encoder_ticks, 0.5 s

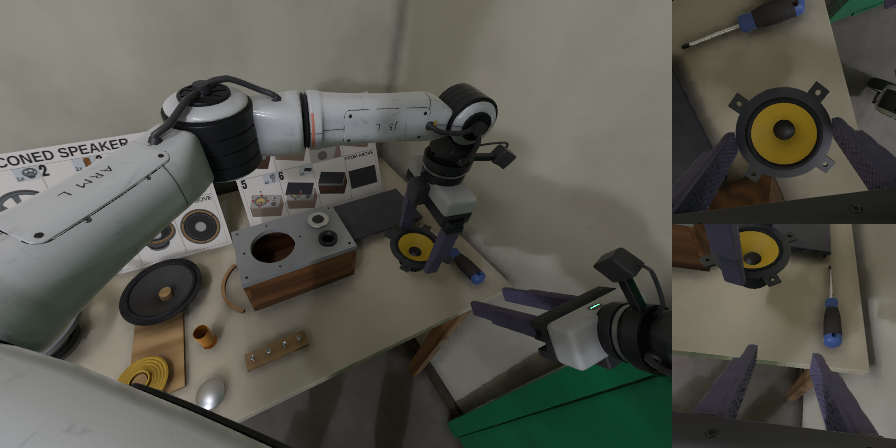R joints 12 46 -16 134 -128 78 6, 441 -172 115, 50 41 -76, 64 -77 1, 60. L joints 92 2 -93 65 -87 88 4, 517 -26 135, 0 0 -100, -86 -51 0, 108. Torso joints 366. Base. Head 18 46. Camera 147 25 536, 66 22 -72, 31 -95 0
2185,2572,1866,3572,592,2941,2111,60,3098,2070,989,2785,1060,3050,2089,108,366,0,0,2048,2255,2570

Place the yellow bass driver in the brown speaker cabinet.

2186,2572,1865,3572,591,2941,2112,60,3170,2252,1027,2980,1114,3120,2342,98,366,0,0,2048,2254,2570
